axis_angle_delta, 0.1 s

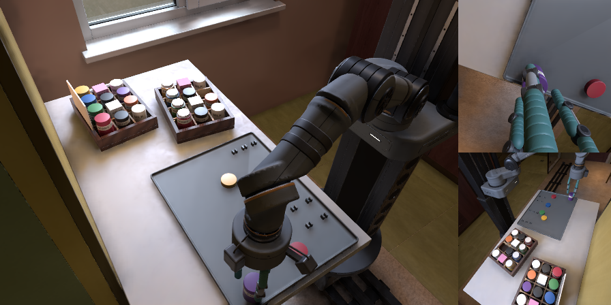R 629 229 80, 0 0 -100, -38 -92 0, 55. Camera 853 464 779, -38 -58 -72, -84 53 2

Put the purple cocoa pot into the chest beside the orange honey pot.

position: 0.0 0.0 -1.7; rotation: 0.02 -0.02 -1.00 1.3
